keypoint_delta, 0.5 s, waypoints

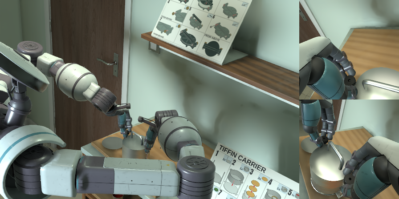R 64 1082 1608, -25 97 2, 14 1 99, 22, tips 21 39 153, 34 79 155, 9 83 154. L -40 1082 1723, 25 97 -5, -16 0 -99, 21, tips 22 -36 153, 34 -78 155, 9 -78 154. Base. Camera 2075, 3 47 88, 100 -7 0

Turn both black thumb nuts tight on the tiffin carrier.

R491500483506500557523499507t503526491i498485495m499487495 L512500523460499486484500428t502477492i498513495m499511495 B500500500
